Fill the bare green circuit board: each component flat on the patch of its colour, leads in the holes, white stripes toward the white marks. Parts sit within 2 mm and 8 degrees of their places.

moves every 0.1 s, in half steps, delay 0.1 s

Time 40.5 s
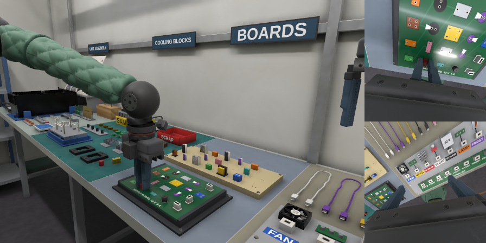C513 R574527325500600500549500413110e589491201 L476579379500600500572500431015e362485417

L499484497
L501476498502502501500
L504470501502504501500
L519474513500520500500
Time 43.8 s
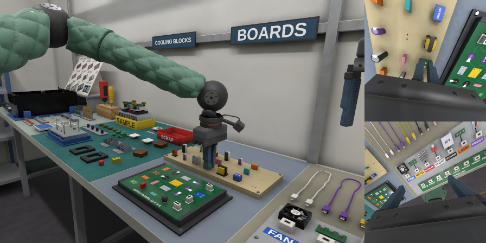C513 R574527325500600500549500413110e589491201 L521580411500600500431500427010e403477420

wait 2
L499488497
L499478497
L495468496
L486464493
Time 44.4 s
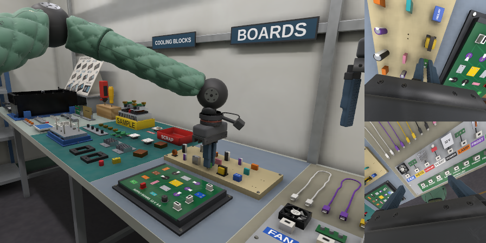C513 R574527325500600500549500413110e589491201 L520578411500600500431500427010e402476419

L460474480
L433488467e445518507
L405496455e422530507
L389496447e405540506
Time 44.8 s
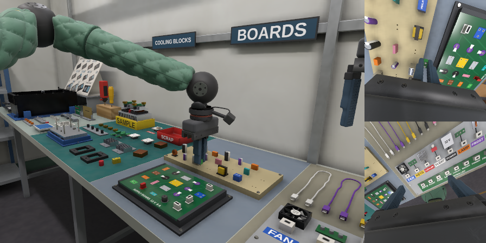C513 R574527325500600500549500413110e589491201 L511574406500600500431500427010e393477419

L383496441
L383496441
L381498440
L388500445e396602496
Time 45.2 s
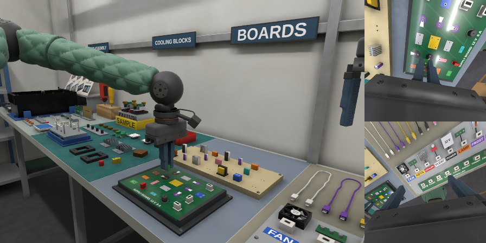C513 R574527325500600500549500413110e589491201 L487574394501600500431501427010e369488420

L405502455e413602494
L429506467
L460506480
L484504490
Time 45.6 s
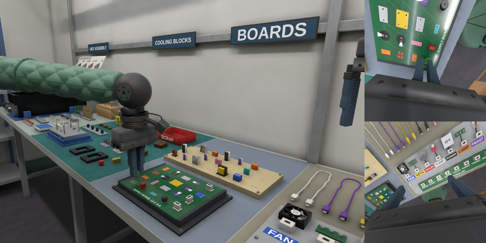C513 R574527325500600500549500413110e589491201 L469575386501600500431501428010e348509418

hold
L499500497
hold
hold
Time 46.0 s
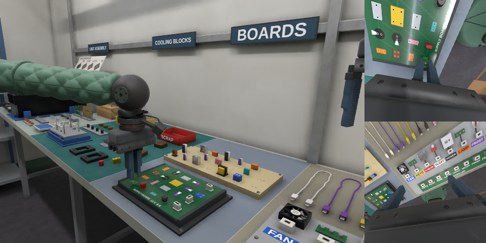C513 R574527325500600500549500413110e589491201 L469576386500600500431500427010e347512417

hold
hold
L499500497
L499502497
L499506497
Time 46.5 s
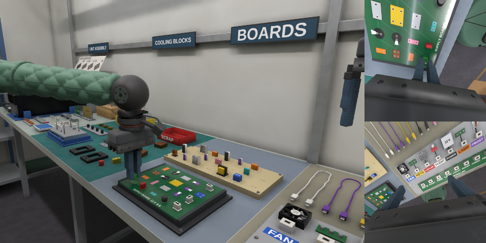C513 R574527325500600500549500413110e589491201 L468576386500600500431500427010e347512417

L499506497
L499506497
L499504497
hold
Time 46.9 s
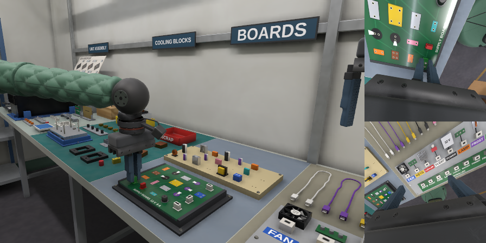C513 R574527325500600500549500413110e589491201 L469578386500600500431500427010e347512418

hold
L499498497500500500510
L499498497500500500508
hold
hold
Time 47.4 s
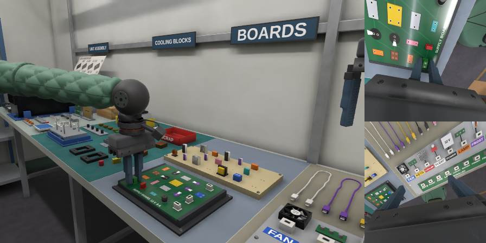C513 R574527325500600500549500413110e589491201 L469578386500600500431500427019e347512418

L498494499
L499486497
L499478497
L501466498500502500500
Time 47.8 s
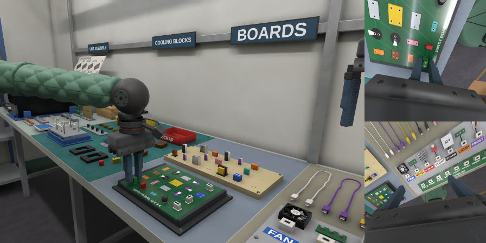C513 R574527325500600500549500413110e589491201 L469577386500600500431500427018e347512418

L506460500500506500500
L531470502500520500500
L558486503500538500512e576400511
L587494506500556500500
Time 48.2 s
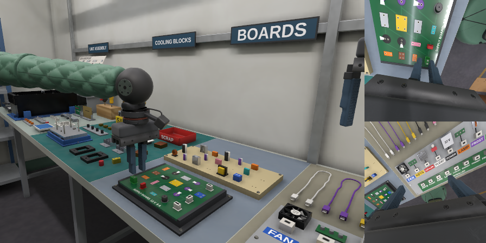C513 R574527325500600500549500413110e589491201 L473572386500600500425500434018e349506418

L603498508500566500500
L617496510501576498500
L625496511501582498500e647430504
L629496512501584498500
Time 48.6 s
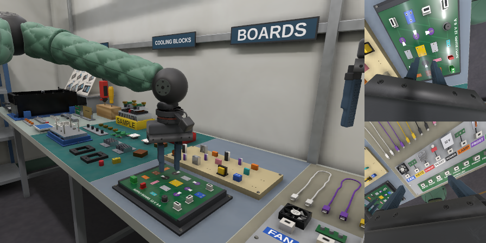C513 R574527325500600500549500413110e589491201 L495571389499600500403499478030e374483419

L631496513501586498500
L629496512501586498500
L627498512501584498500
L615502510499574497500
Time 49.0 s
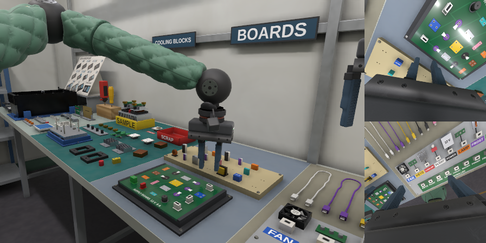C513 R574527325500600500549500413110e589491201 L522572392499600500408499538030e402474418

L588510509501558498500e596522497
L553512505501536498500
L522512503501516498500
L504506501501504498500
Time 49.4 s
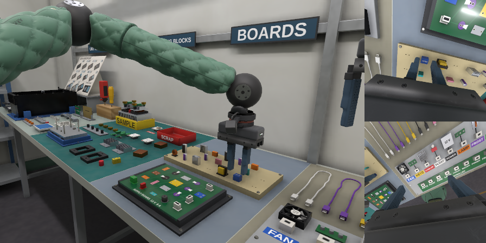C513 R574527325500600500549500413110e589490201 L538574393500600500427500568030e420476417

hold
hold
L499498497500500500500
hold
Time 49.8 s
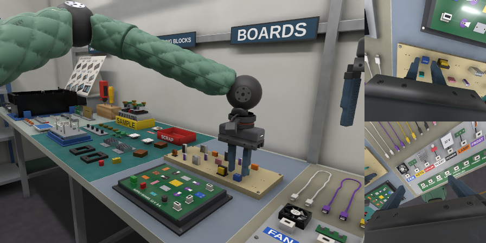C513 R574527325500600500549500413110e589490201 L538575393500600500428500569030e421476417

hold
hold
hold
L501502498
L501508498
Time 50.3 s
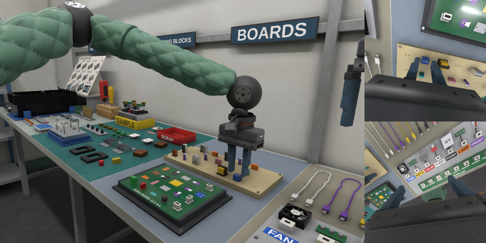C513 R574527325500600500549500413110e589491201 L538576393500600500428500569030e421476418

L499514497
L499514497
L499512497
L499508497
